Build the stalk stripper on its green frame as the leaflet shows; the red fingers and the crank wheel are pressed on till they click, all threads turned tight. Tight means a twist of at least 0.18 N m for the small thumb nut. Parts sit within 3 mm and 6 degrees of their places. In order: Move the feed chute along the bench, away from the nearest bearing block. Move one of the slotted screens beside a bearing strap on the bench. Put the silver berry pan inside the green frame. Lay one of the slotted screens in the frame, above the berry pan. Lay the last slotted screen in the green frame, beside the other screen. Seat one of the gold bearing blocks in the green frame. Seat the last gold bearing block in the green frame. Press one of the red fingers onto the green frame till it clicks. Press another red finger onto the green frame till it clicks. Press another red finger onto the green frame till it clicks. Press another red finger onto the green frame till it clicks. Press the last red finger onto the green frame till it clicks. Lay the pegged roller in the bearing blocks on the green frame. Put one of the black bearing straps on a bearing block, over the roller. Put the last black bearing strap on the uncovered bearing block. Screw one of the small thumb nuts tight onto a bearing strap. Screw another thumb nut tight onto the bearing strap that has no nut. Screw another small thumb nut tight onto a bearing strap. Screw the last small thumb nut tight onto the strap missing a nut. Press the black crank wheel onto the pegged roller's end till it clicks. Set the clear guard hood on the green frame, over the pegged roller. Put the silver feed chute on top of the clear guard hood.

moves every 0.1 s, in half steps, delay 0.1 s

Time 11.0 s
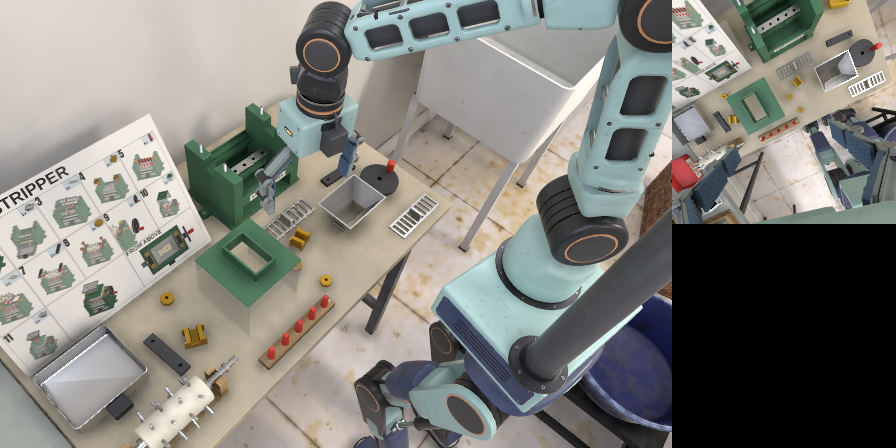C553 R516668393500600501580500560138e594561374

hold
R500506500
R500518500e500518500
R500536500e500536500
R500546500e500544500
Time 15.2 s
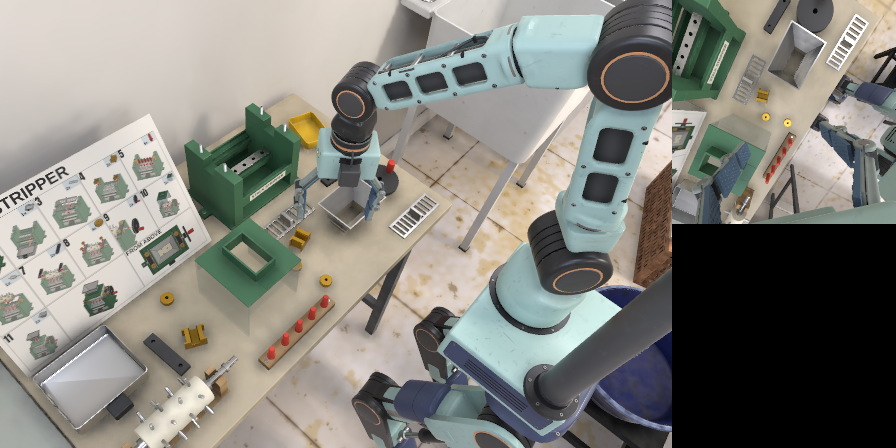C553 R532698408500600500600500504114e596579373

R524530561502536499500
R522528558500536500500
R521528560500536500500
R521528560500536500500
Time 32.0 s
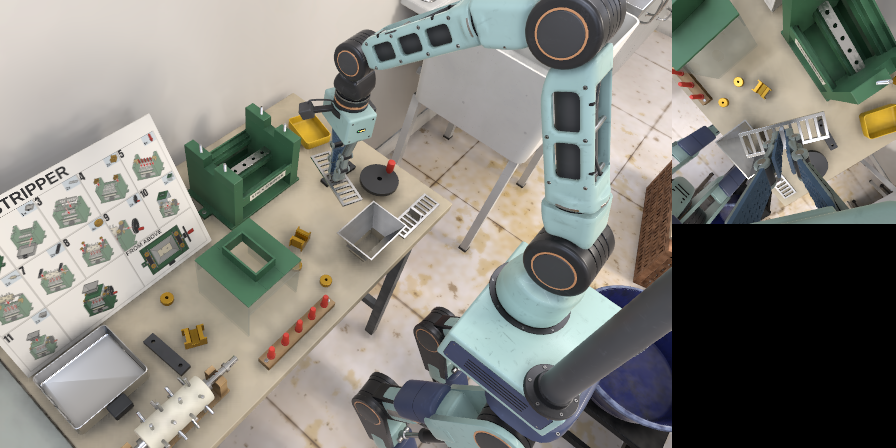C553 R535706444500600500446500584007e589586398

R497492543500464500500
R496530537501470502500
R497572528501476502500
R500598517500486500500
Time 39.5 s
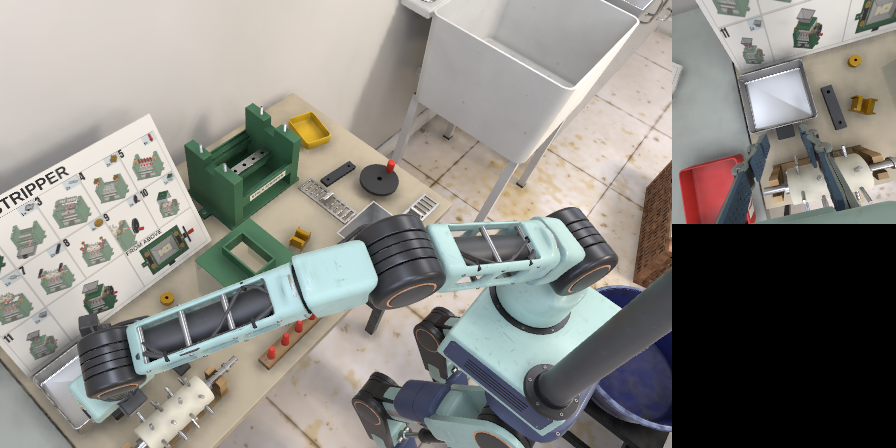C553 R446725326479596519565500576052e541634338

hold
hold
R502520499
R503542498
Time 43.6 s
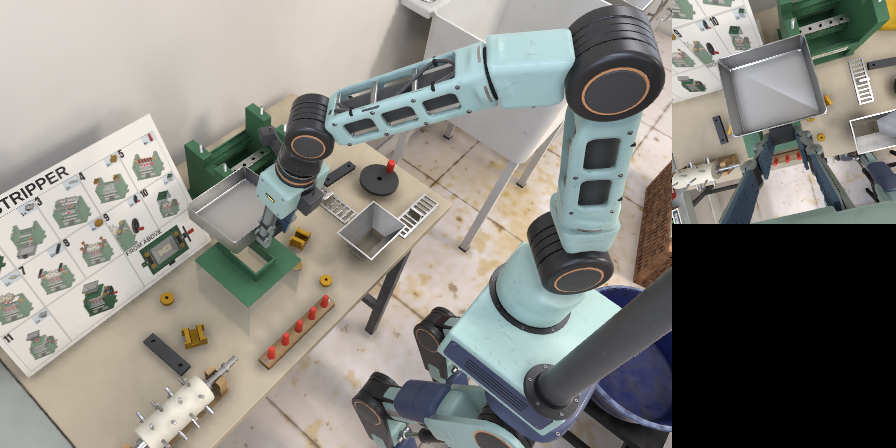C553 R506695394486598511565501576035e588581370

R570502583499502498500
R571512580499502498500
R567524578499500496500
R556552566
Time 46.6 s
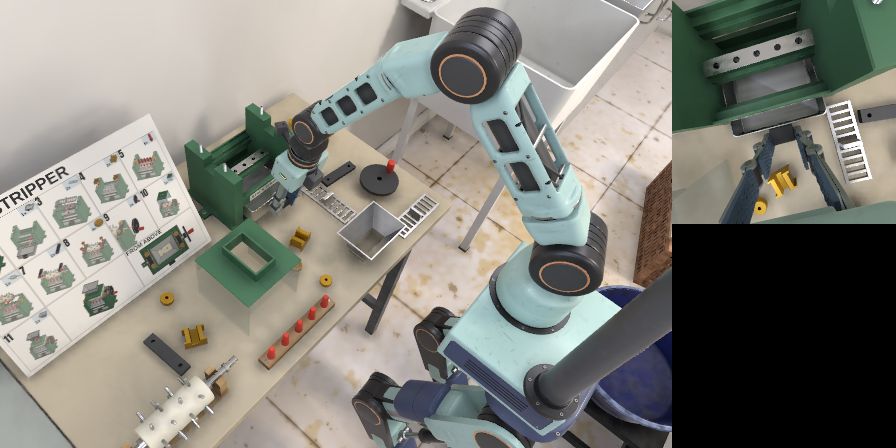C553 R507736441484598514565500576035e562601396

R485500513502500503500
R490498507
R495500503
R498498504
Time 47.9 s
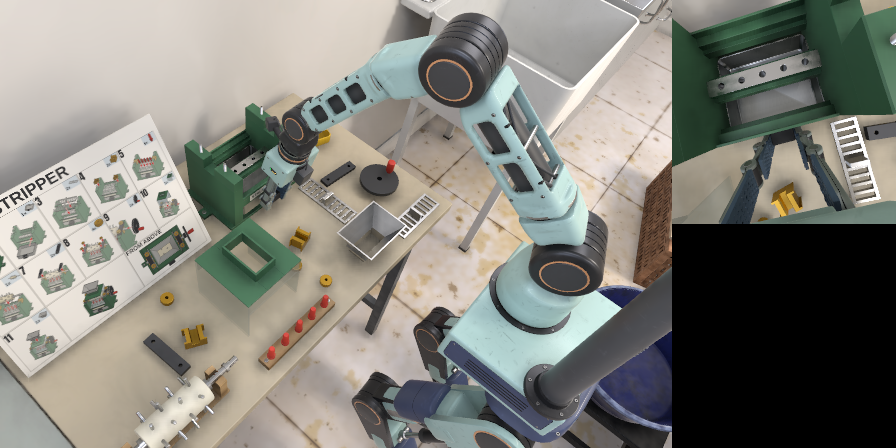C553 R503738445482597516565499576035e560604397

R497508499502500503500
R495504503
R493500504
R493500507
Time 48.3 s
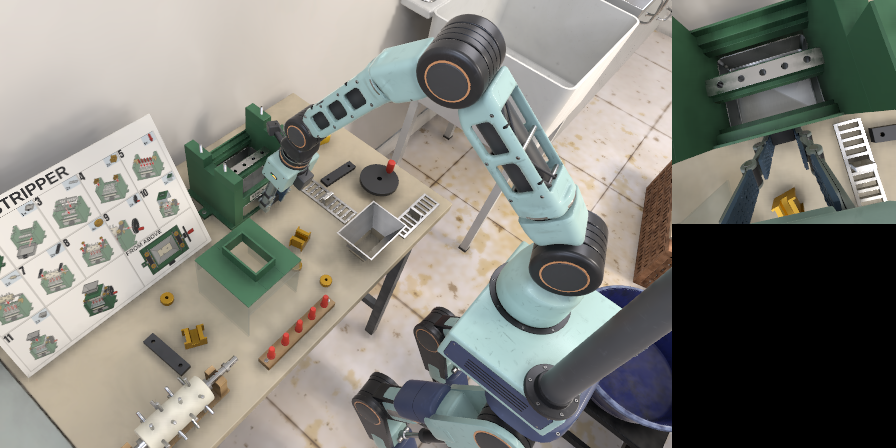C553 R502739445480596518565499576035e559604397

R491500508
R491500508
R491500508
R500500500
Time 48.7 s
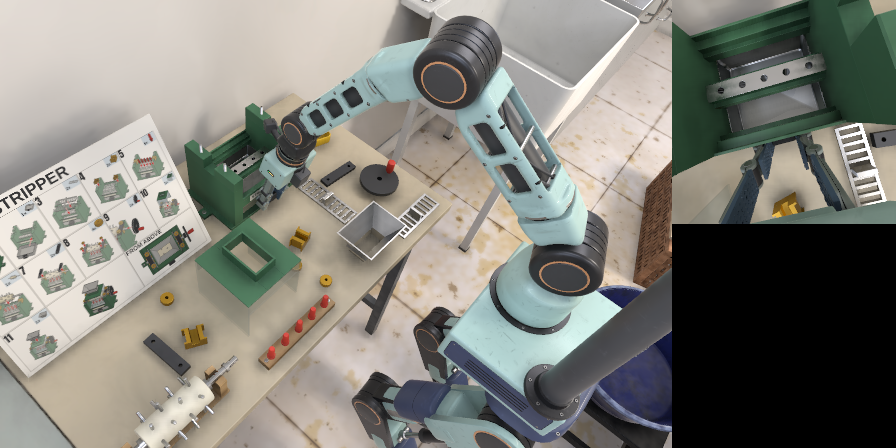C553 R501739446481597518565499576035e559605398

hold
hold
hold
hold
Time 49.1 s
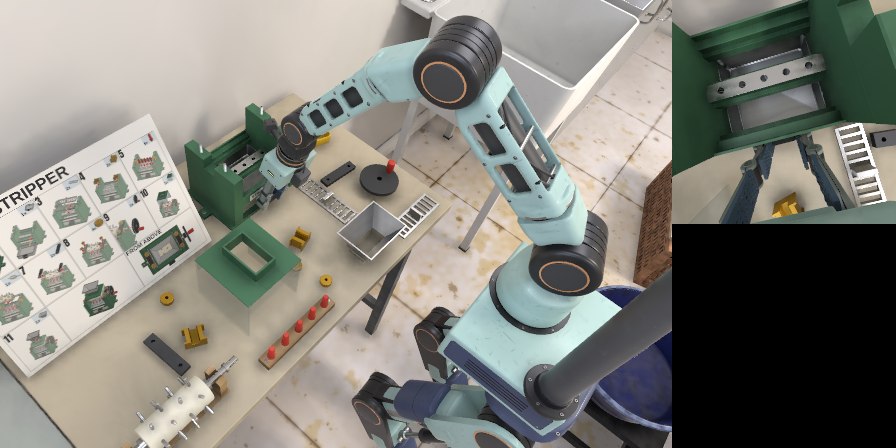C553 R501739446481596518565499576035e559605398

hold
R501500497
R502500496
hold
R502502499500500500510
R500502500500500500509
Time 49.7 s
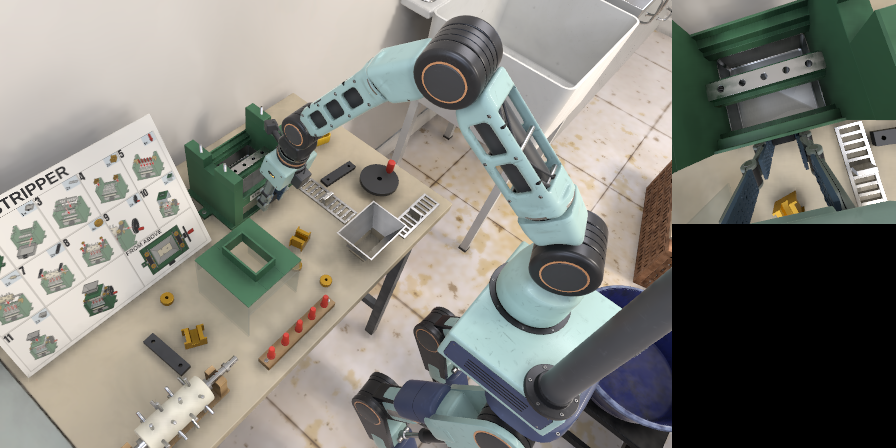C553 R501739446480596518565499576035e559605397

hold
hold
R503496498
R512480489
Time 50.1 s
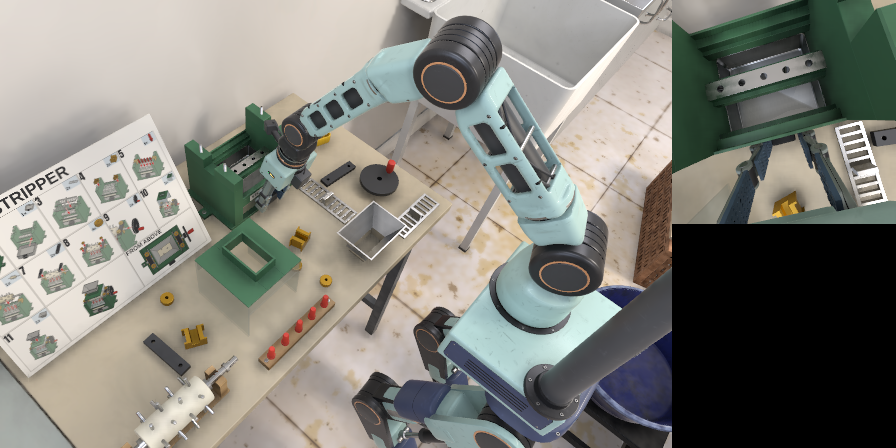C553 R501739446480596518565499576044e559605397

R522460483
R526432485
R530416494499500498481
R554430502497500495500
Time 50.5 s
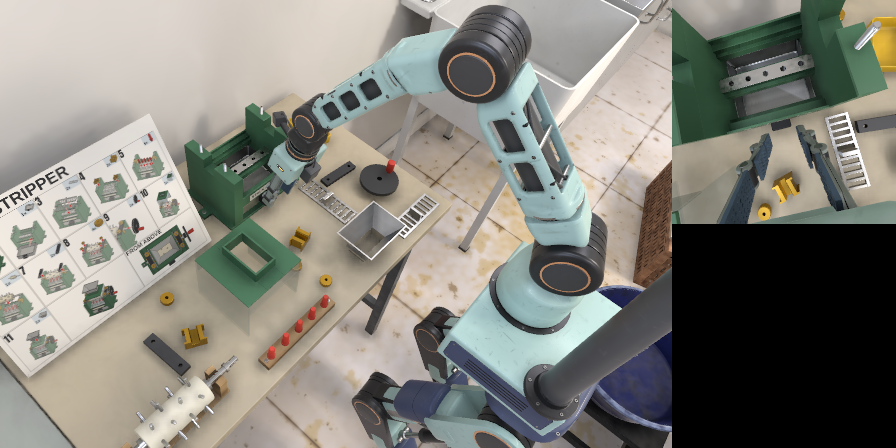C553 R506728443480596518565499576044e565598394

R583458505496500493500
R601484507493500493500
R605498506492500491500
R605504509492502491500
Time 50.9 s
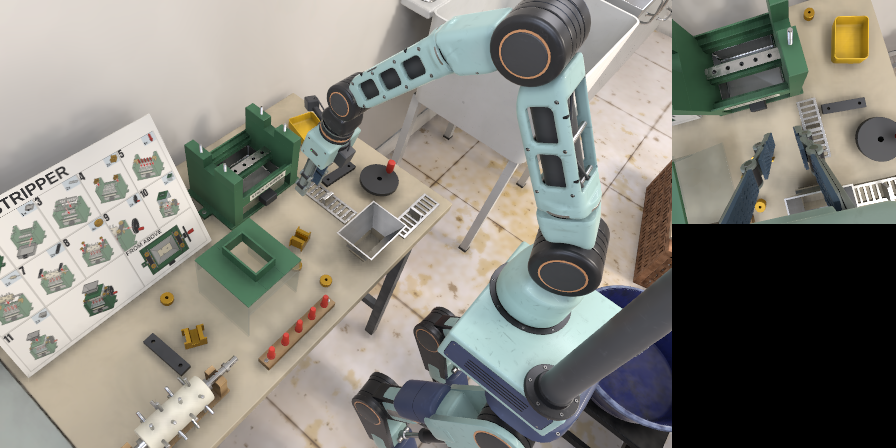C553 R527721444485598513565500576025e581588393

R607504508493502490500
R605504506493500490500
R605504506493500490500
R607504508492500491500
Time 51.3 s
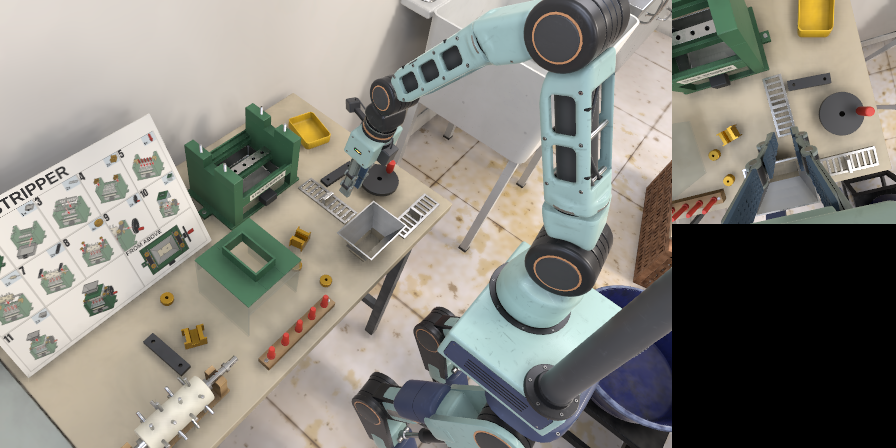C553 R550722445491599509566500575025e590584395

R607506508492500491500
R604508507494500492500
R603508506494500492500
R591510506494502492500
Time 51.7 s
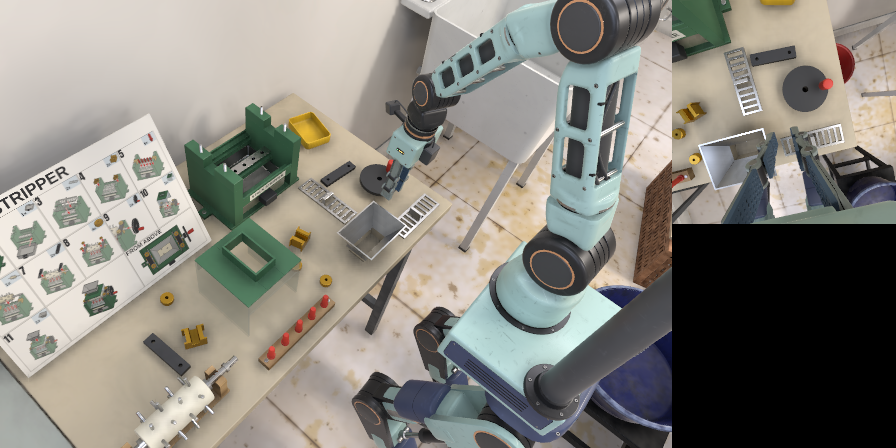C553 R573723446496600503565500576025e598582397

R575514505494502492500
R550516503
R533516502498500497500
R516514502
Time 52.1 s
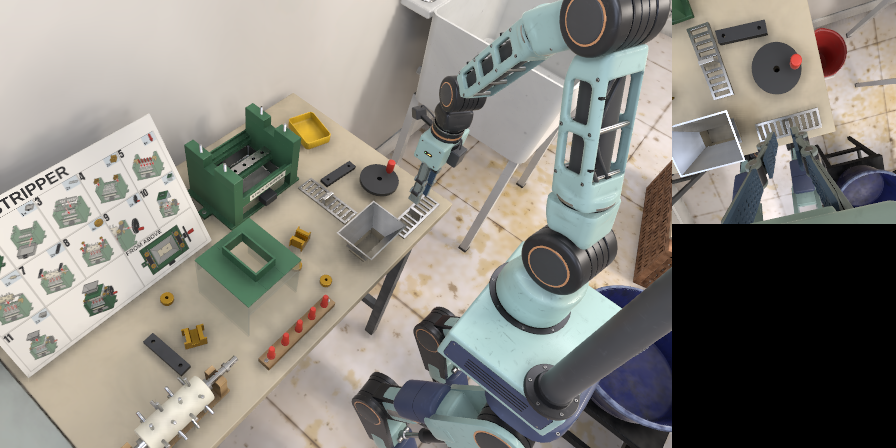C553 R585726447499600500566500575025e600583400

R506512501
R500508500
hold
R498502501
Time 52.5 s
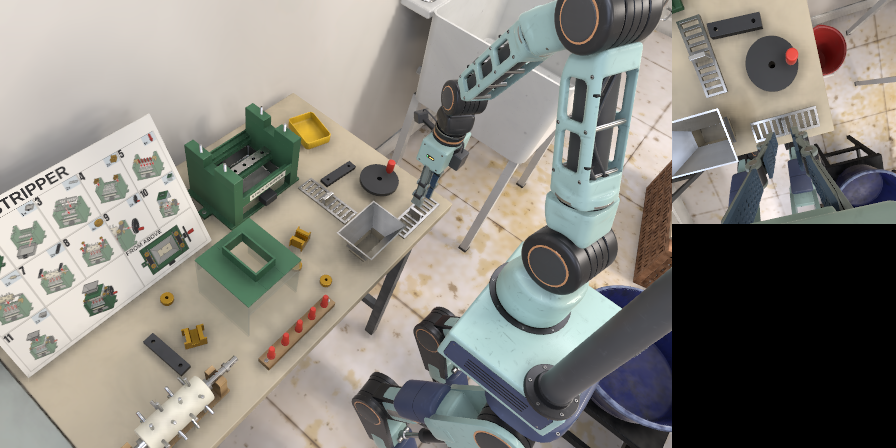C553 R586728447500600500566500575025e599584402

hold
R500500500
hold
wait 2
R501520502
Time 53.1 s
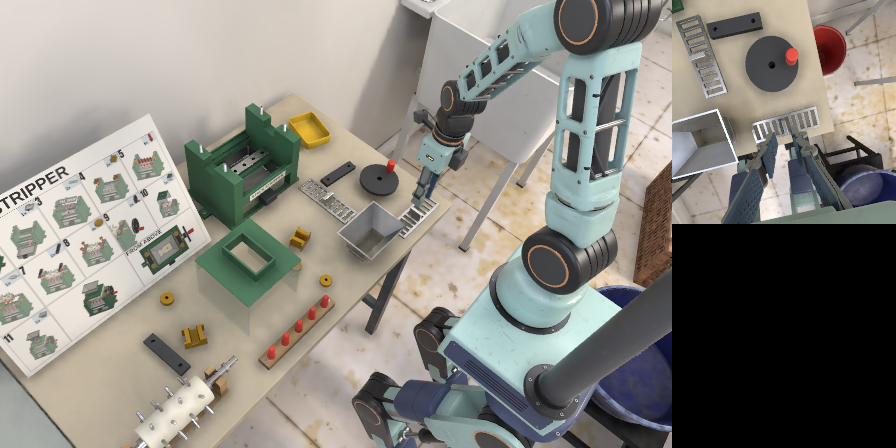C553 R586728447500600500566500575025e599584402

R502540503
R502548503
R501546502502498499500
R500536500
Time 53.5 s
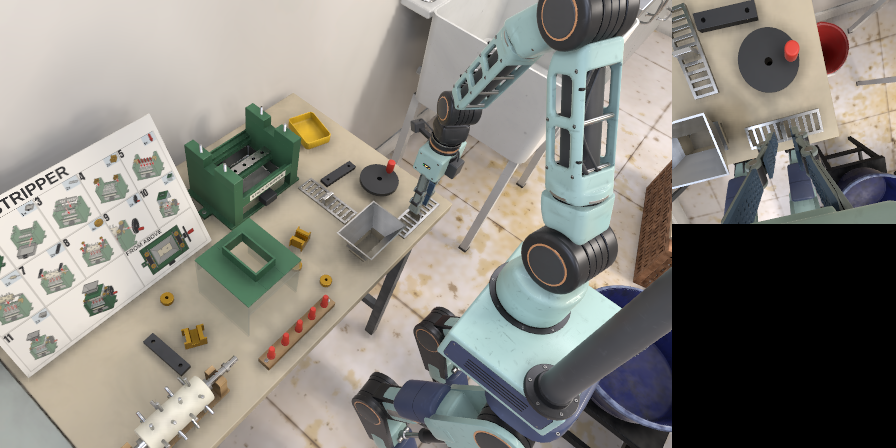C553 R587737447500600500566499575025e595589410

R499524498500500500500
R502514499
R501510502
R500506500
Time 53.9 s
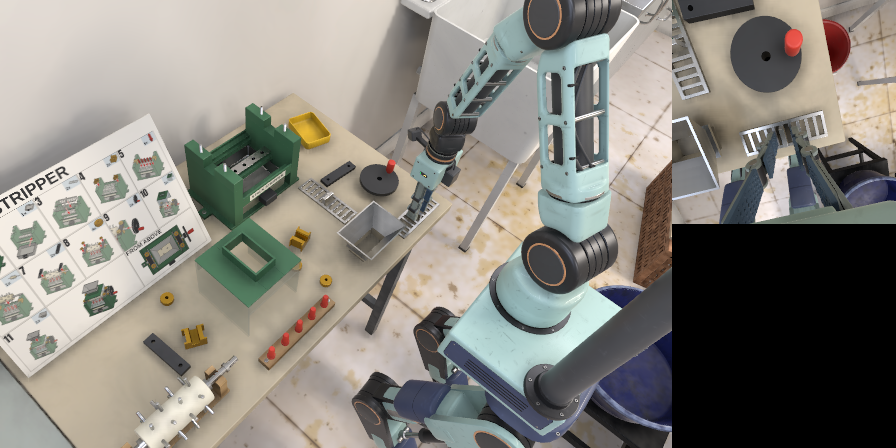C553 R587741447500600500566500575025e594591413

hold
hold
R500500500500500500475
hold
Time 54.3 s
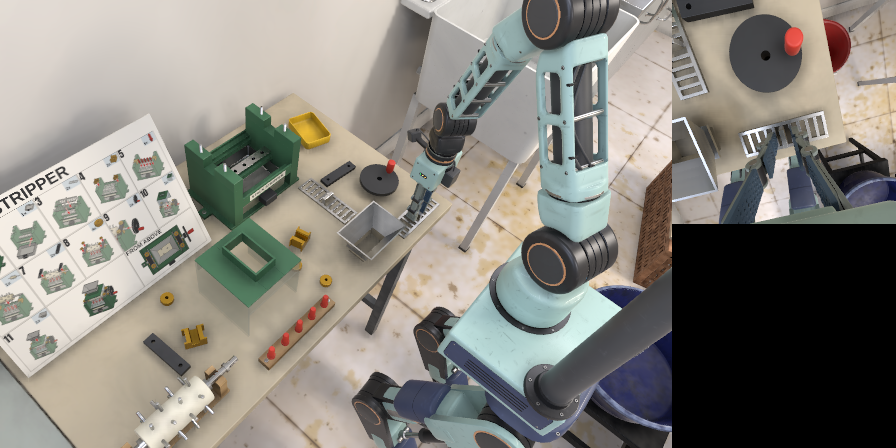C553 R586742447500600500566499575025e594591414

hold
hold
hold
hold
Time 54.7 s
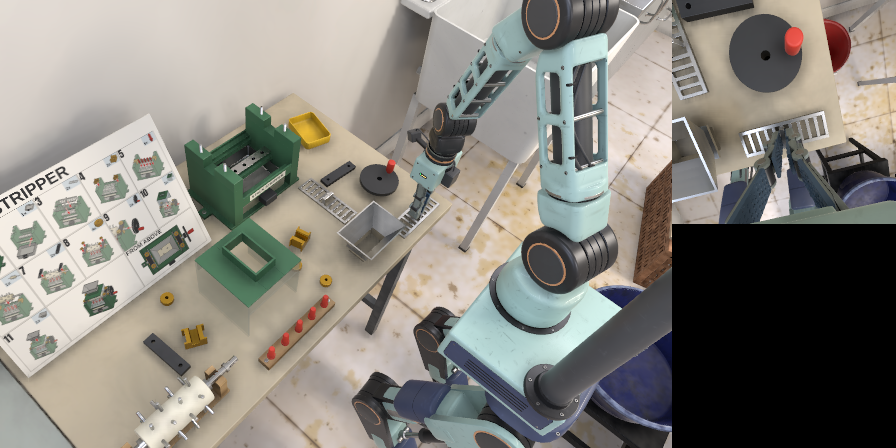C553 R586742447500600500566499575007e594591414

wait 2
R500474500
R498444501
R494418499
R486404497
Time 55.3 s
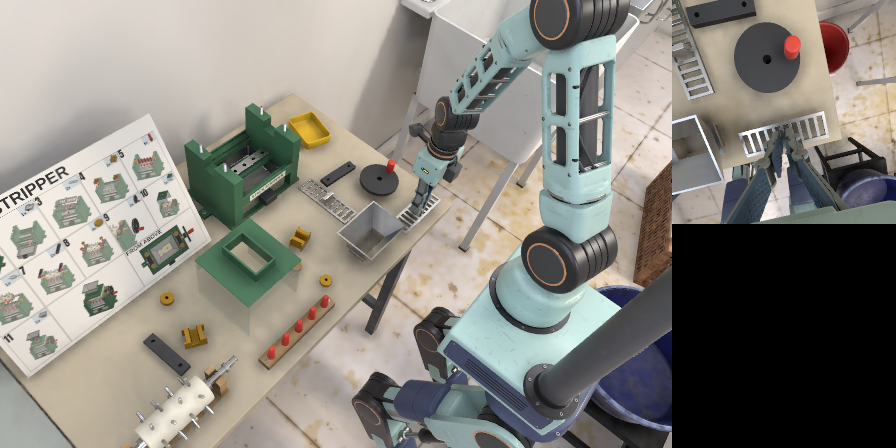C553 R586734447500600500566500575007e598585404

R466404496
R445414494
R426432490
R412448487
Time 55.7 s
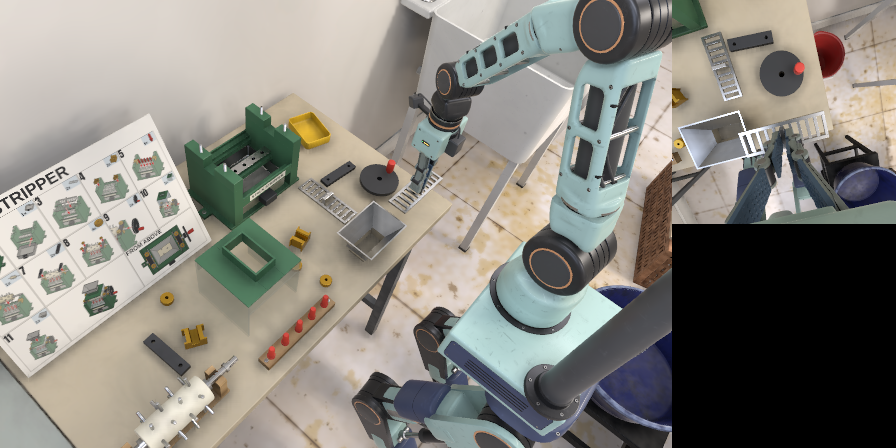C553 R577714446501600501566499575007e602580391

R402458486
R401466485
R401468485
R398466484
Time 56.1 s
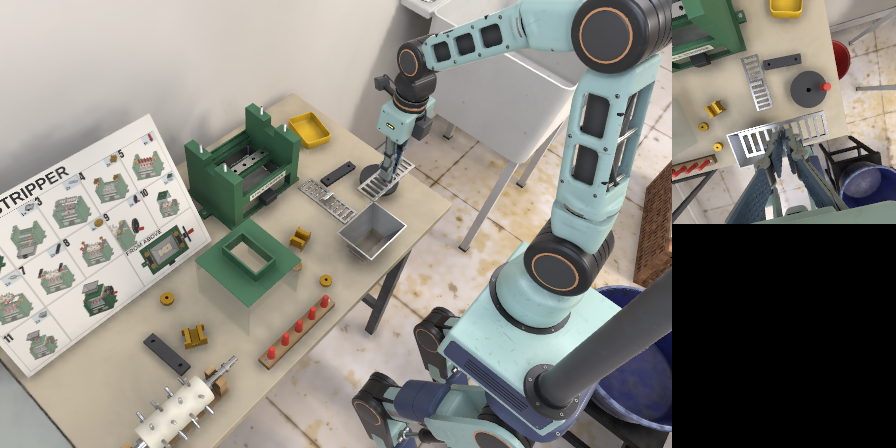C553 R556705443501600501566499575007e597581389

R399466486
R400466488498498501500
R402466486
R401466485
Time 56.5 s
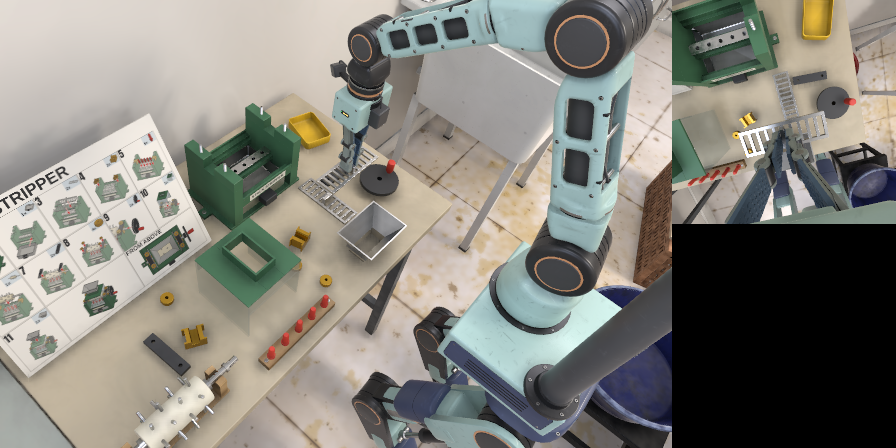C553 R537699441501600500565499576007e591583390

R401466485
R402468486
R413476489e452524501
R425484488
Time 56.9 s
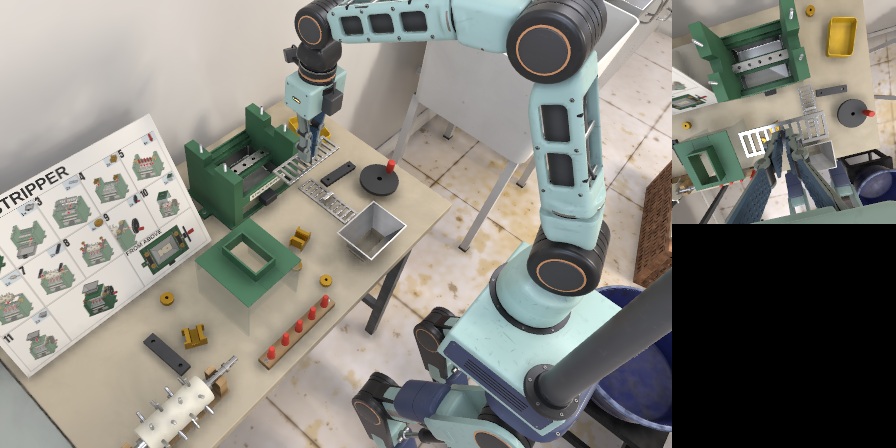C553 R515691438501600500565499576007e580587392

R447494492
R466504496
R483508500
R496510501
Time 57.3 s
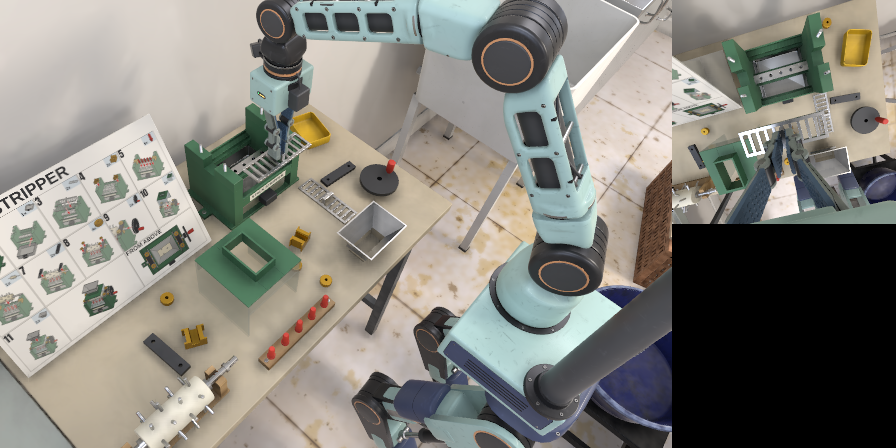C553 R503690436501600500565499576007e572592392

R500506500
R502504499
hold
hold
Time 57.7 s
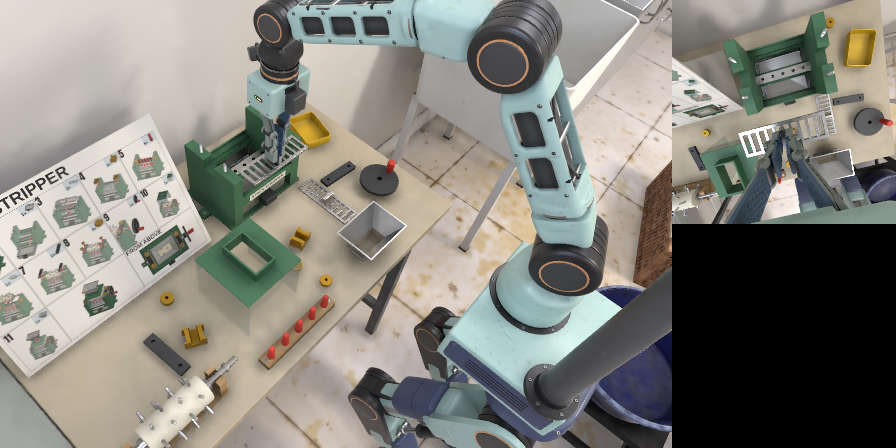C553 R502692436501600500565499576007e572593392

hold
B504498500
B516494500
R499500503 B530489501
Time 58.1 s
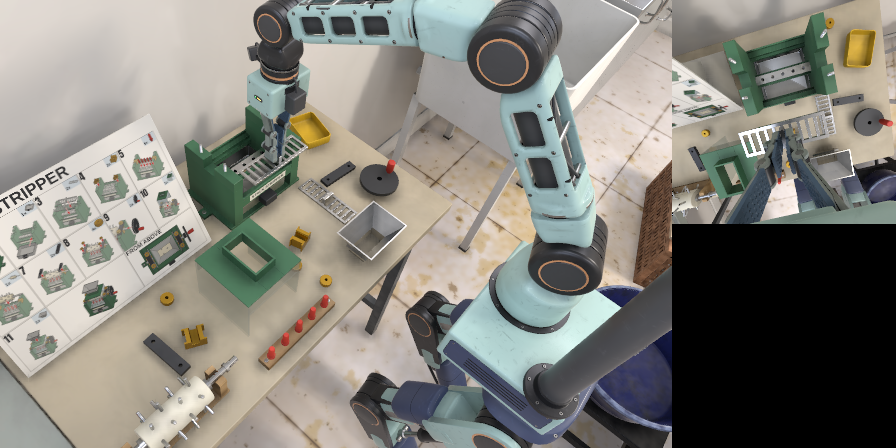C553 R501691437500600501565499576007e572593393

B540486501
B540486501
B531489500
B515495500
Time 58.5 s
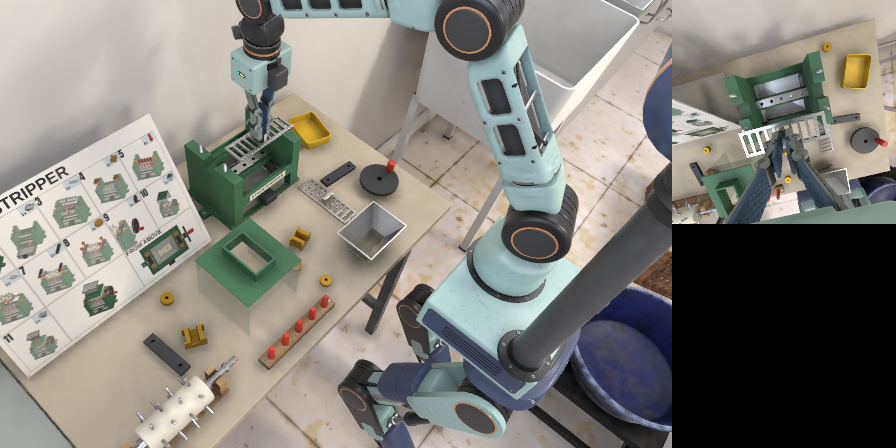C553 R492692452501600500565500576007e563593407

hold
hold
hold
hold
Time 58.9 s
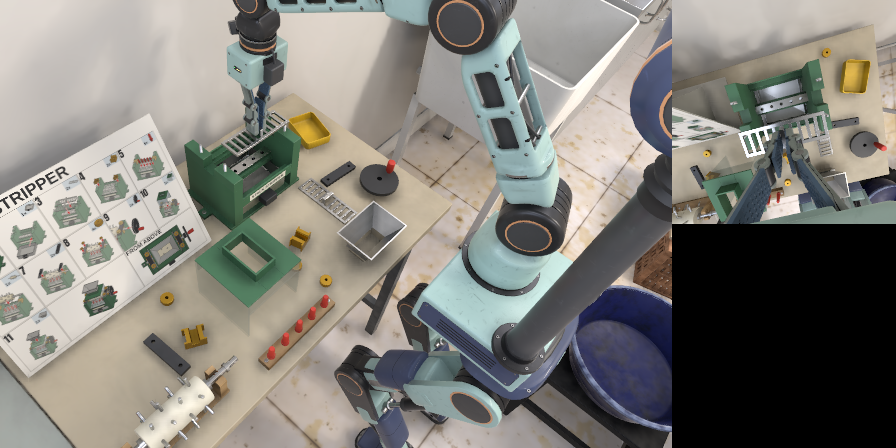C553 R492691454500600500565499576007e561593410

hold
R501520502
R501538504
R499540503
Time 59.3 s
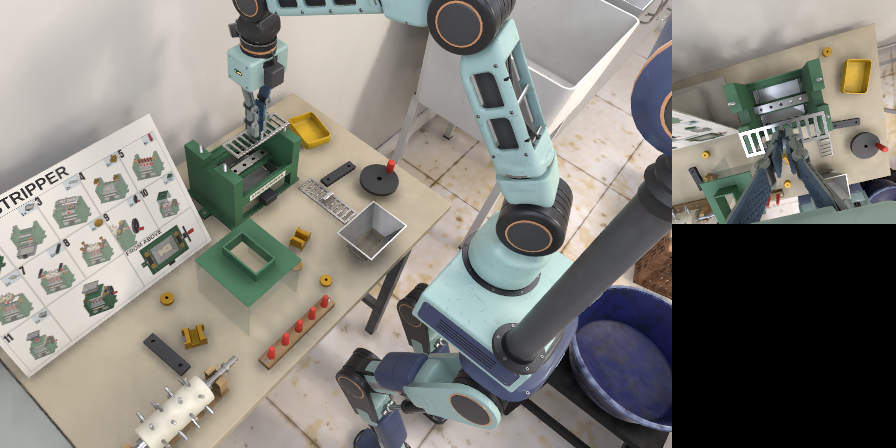C553 R492695454501600500565499576007e561593410

R499528503
R501518502
R501512502
hold
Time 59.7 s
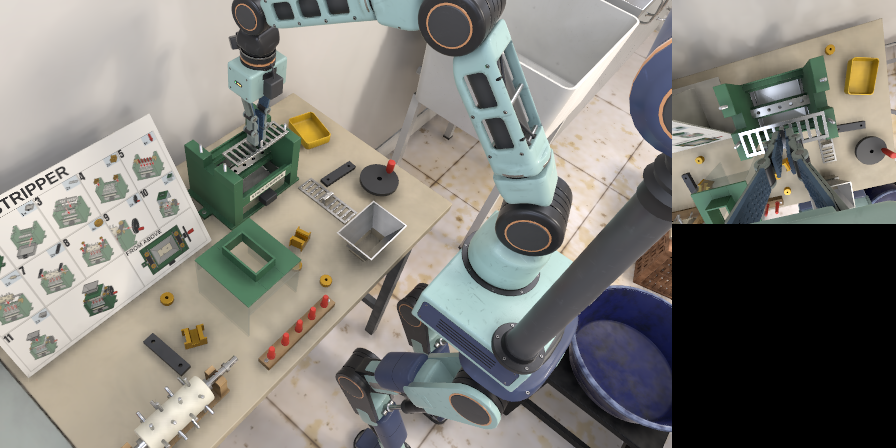C553 R492701455501600500565499576007e559595412

R500502500
R499500498
hold
hold
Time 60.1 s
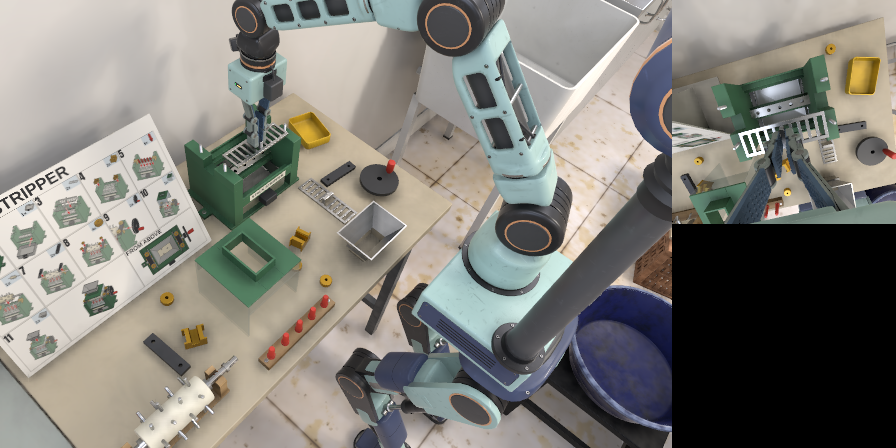C553 R492701455501600500565499576007e559595412

hold
R500502500
R497506499
R497522499
R499540498501500502500
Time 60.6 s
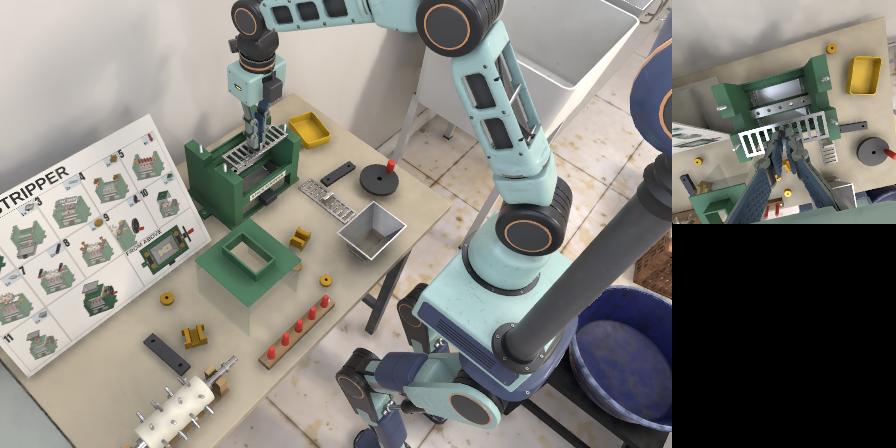C553 R491702455501600500565499576007e558595412

R500554500
R500558500
R500554500
R500542500
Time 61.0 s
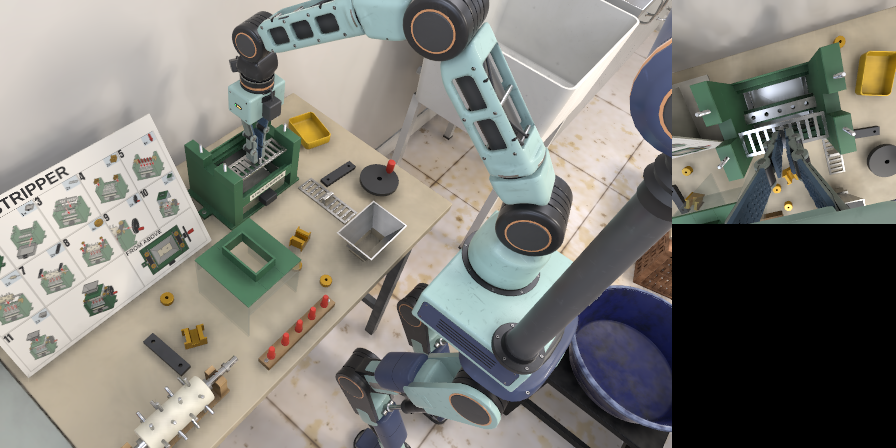C553 R491714454500600501565499576007e555599414

R500528500
R500518500
R500512500
R502508499
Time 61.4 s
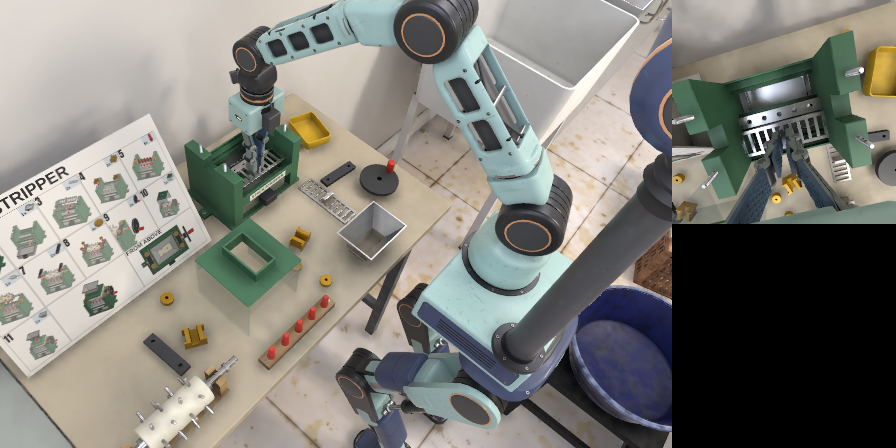C553 R491720455500600501565500576007e552601415

hold
R500500500
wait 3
R500500500
R498504501
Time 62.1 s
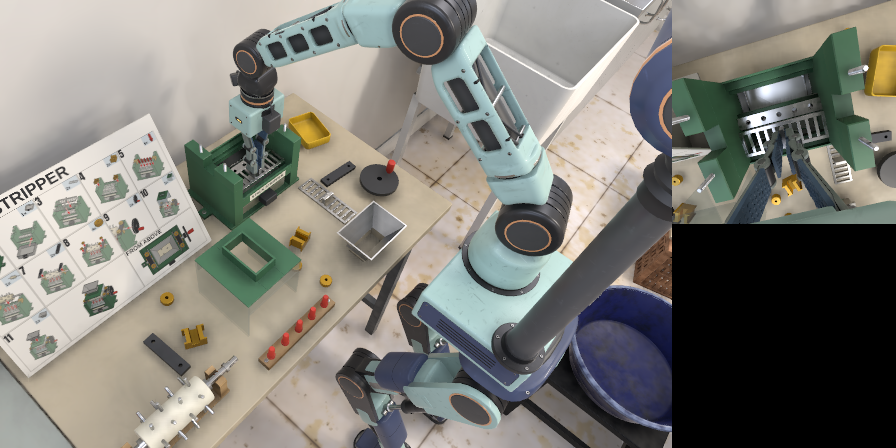C553 R491721455500600501565500576007e552602415

R498508501
R500508500
R500510500
R500510500
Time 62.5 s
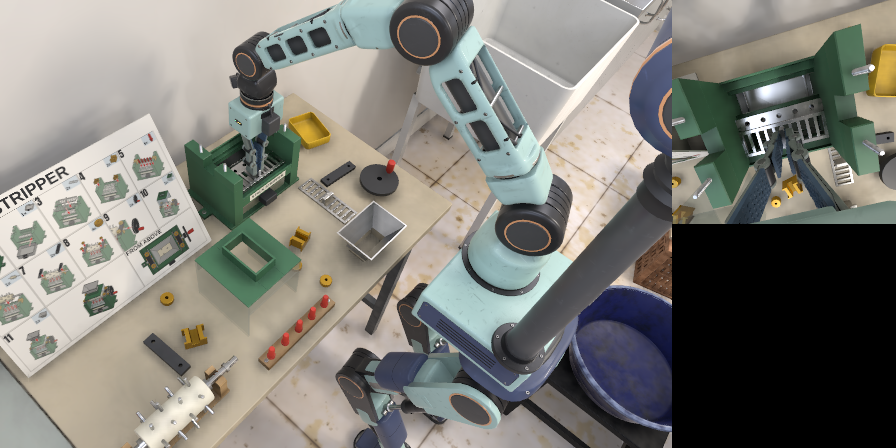C553 R491723455500600501565500576007e551602415

R500500500
hold
hold
hold
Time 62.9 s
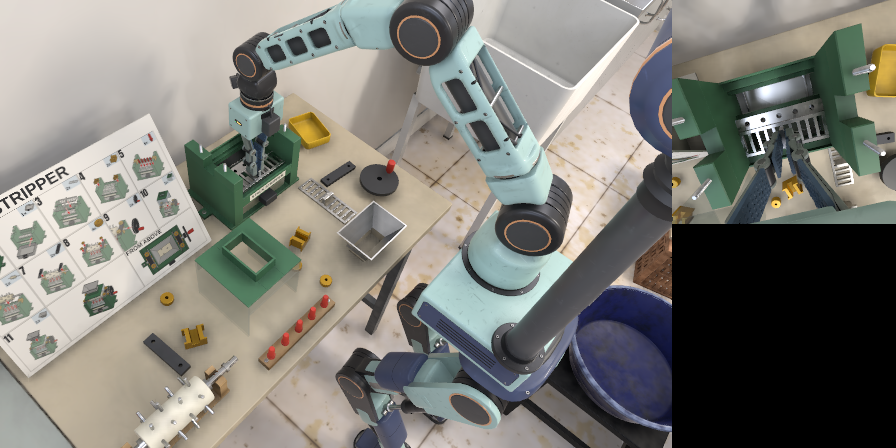C553 R491723455500600501565499576007e551602415

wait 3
R502502499
hold
R503502498
hold
hold
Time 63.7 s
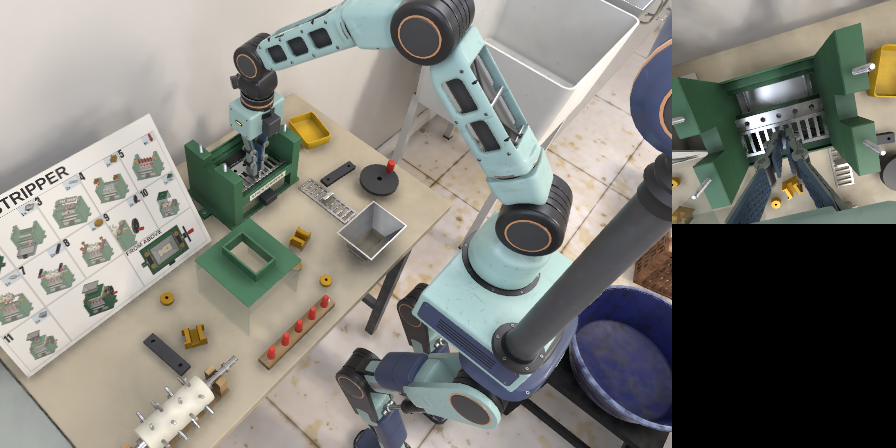C553 R492723454500600501565499576007e551602415

R497498502
R495498503
hold
hold
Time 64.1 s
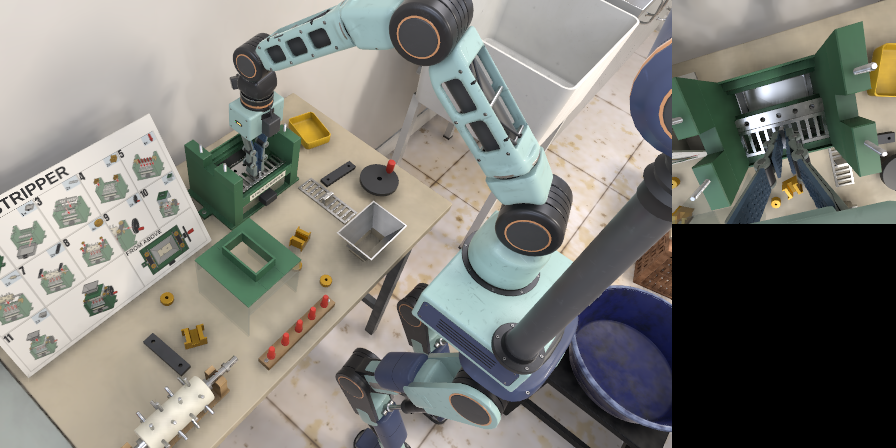C553 R491723455500600500565499576007e551603416

hold
R500500500
hold
hold
R500498500
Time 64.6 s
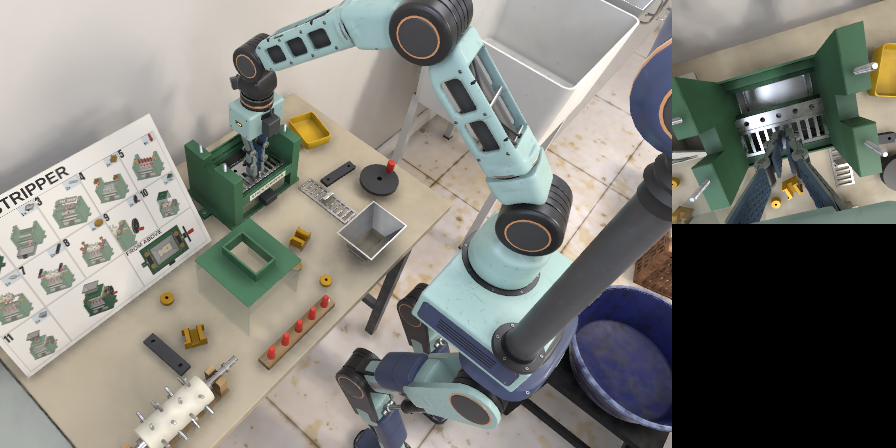C553 R491724455500600501565500576007e551603416

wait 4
R500504500
R500508500
R500512500
R500512500
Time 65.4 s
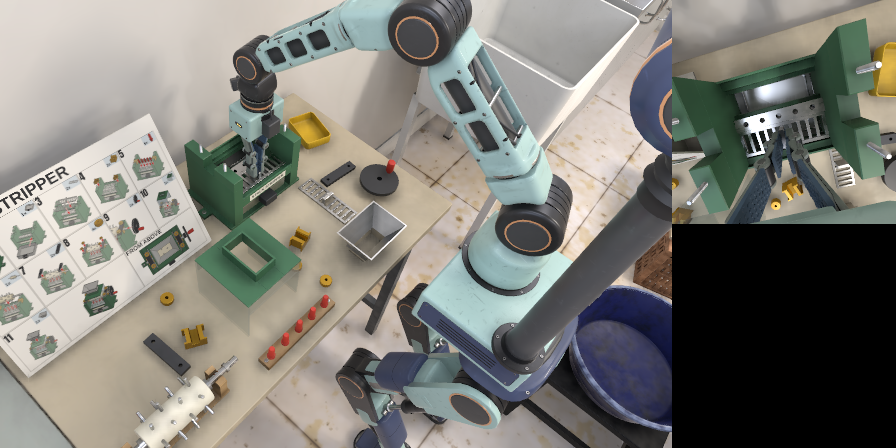C553 R491725455500600501565500576007e551603416

R501508502
R500500500
hold
hold
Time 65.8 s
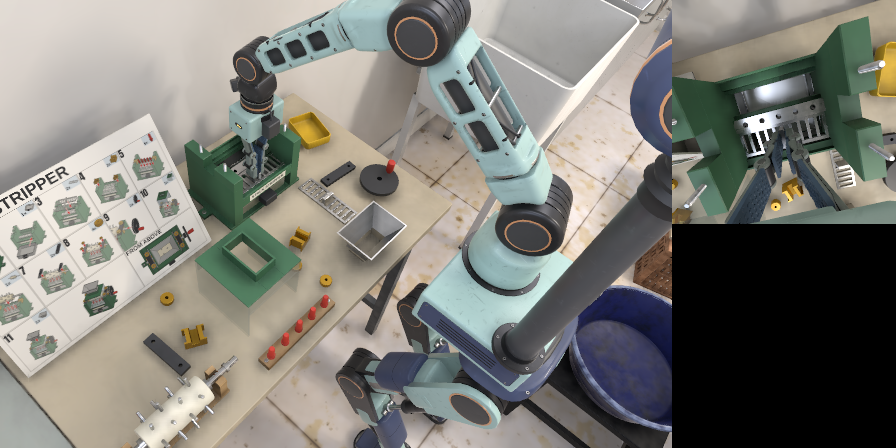C553 R491725455500600501565500576007e551603416

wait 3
R501500502500500500510
hold
R500500500
hold
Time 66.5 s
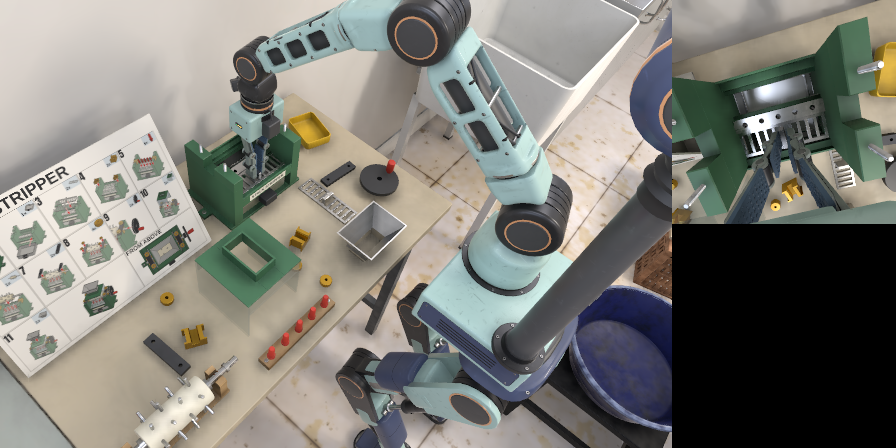C553 R491725455500600501565500576017e551603416

R500486500500498500500
R503458501
R510432501500490500508
R519416499500478500500
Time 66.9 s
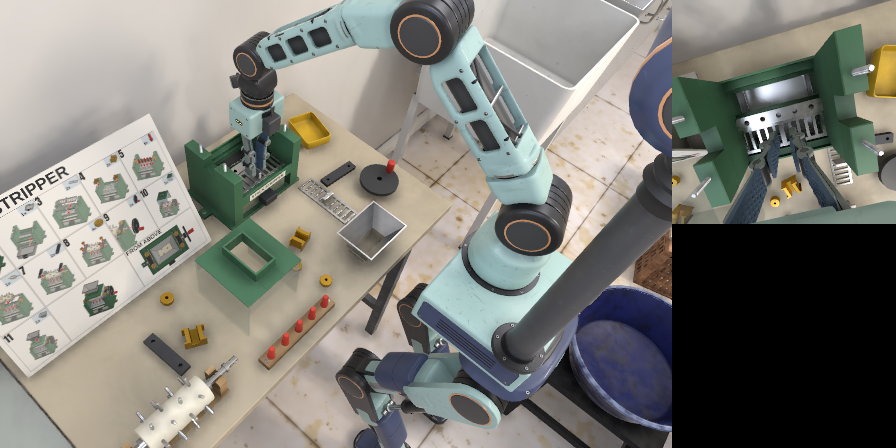C553 R491721455500600501564500577017e552601415

R529418500499468498500
R536432500499464498500
R535450498500462500500
R536458500500462500500
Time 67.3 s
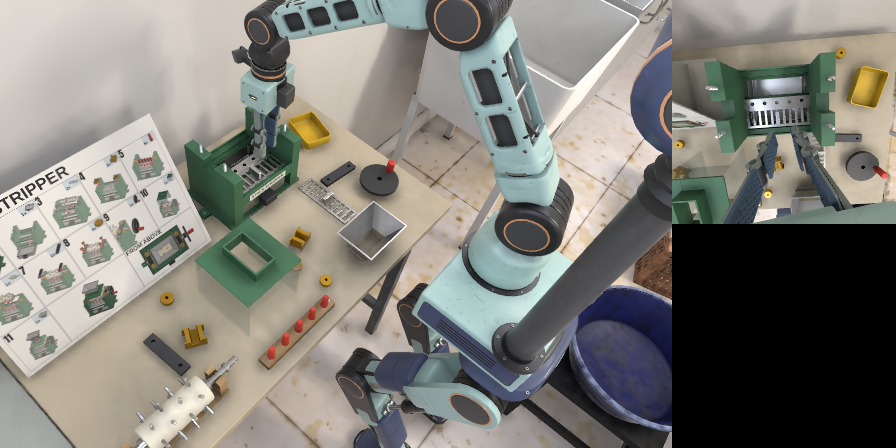C553 R497704454500600500547500589025e562593413

R535468498499462498500
R536482500499462498500
R536494500499462498500
R536498500500462500500
